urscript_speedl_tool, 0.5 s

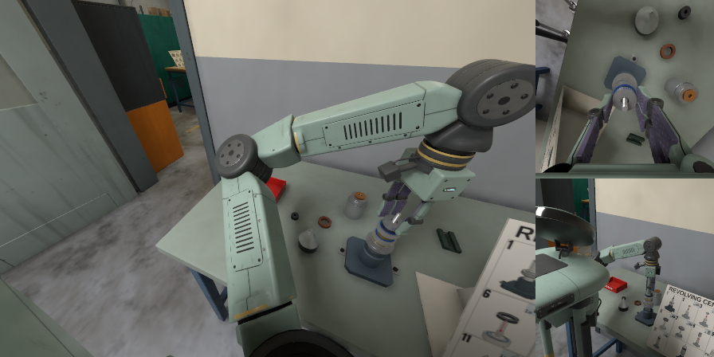R 273 301 243, 0 100 0, -4 0 100, 37. Base. Camera 481, 0 62 78, 100 0 0

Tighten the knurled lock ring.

speedl(in_tool([-0.001, -0.001, -0.001, 0.00, 0.01, -0.38]), a=5)
rq_move(146)
set_base([0.000, 0.000, 0.000])
